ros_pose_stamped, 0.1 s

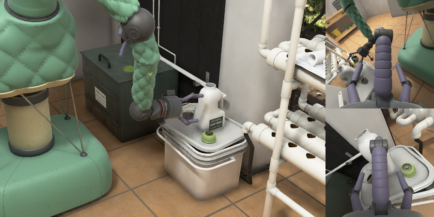R 548 -319 371, 98 -3 -18, -2 -100 3, 102. L 424 -11 528, -60 -78 -17, -80 60 3, 102. Camera -378 -1503 1187, 48 73 -49, 84 -54 2
right_pose: {position: {x: 0.5482, y: -0.3190, z: 0.3709}, orientation: {x: 0.768, y: 0.003, z: 0.640, w: 0.020}}
right_gripper: {position: 0.1020}
left_pose: {position: {x: 0.4239, y: -0.0110, z: 0.5282}, orientation: {x: 0.349, y: -0.681, z: 0.278, w: 0.581}}
left_gripper: {position: 0.1020}

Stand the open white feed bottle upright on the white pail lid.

right_pose: {position: {x: 0.5121, y: -0.3177, z: 0.4021}, orientation: {x: 0.766, y: 0.003, z: 0.643, w: 0.020}}
left_pose: {position: {x: 0.4240, y: -0.0110, z: 0.5281}, orientation: {x: 0.349, y: -0.681, z: 0.278, w: 0.580}}
